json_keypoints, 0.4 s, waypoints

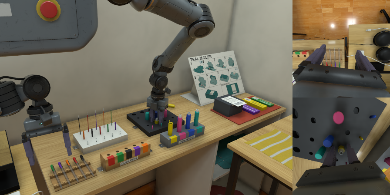R 271 -512 38, 0 0 -100, -78 -63 0, 35. L -11 -13 170, -24 -6 -97, 4 100 -7, 94. Base. Camera -661 -22 624, 83 -38 -40, -41 -91 2
{"right": {"points": [271.1, -512.4, 158.3, 292.2, -495.0, 38.3, 249.6, -529.4, 38.3]}, "left": {"points": [16.9, -5.7, 286.6, -9.0, 44.2, 166.2, -13.7, -69.4, 174.1]}, "base": [0.0, 0.0, 0.000]}

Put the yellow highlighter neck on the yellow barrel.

{"right": {"points": [270.8, -512.3, 157.3, 283.1, -502.2, 37.3, 258.4, -522.1, 37.3]}, "left": {"points": [17.0, -5.7, 286.5, -9.0, 44.1, 166.1, -13.7, -69.5, 174.1]}, "base": [-0.1, 0.0, 0.000]}
